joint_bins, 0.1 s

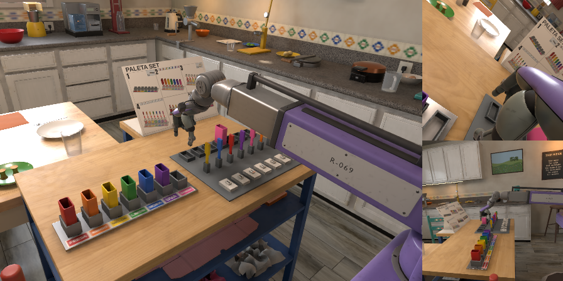R joints -6 97 122 -3 -60 5, 756 79 147, 0 0 -100, 100 3 0, 37, tips 15 9 122, 15 86 123, 6 36 87, -9 31 79, -18 32 70. Torso joints 636. Base. Camera 25 564 589, 69 -57 -46, -62 -78 4

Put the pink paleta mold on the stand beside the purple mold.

135 128 134 133 128 120 101 128 128 128 128 128 128 128 128 128 128 128 128 128 128 128 128 128 128 128
